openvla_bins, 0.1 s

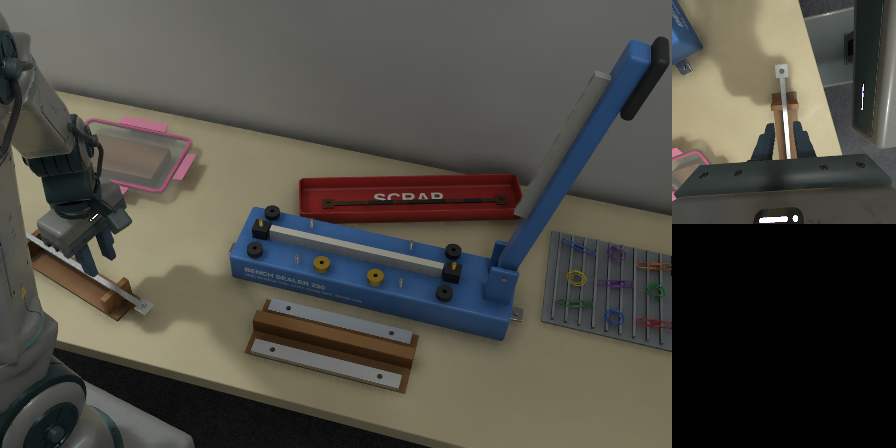R -343 51 1088, -1 66 75, -54 63 -56, 26. Base. Camera 951, 2 -66 -75

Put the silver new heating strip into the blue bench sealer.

117 127 136 128 128 128 60 128 128 128
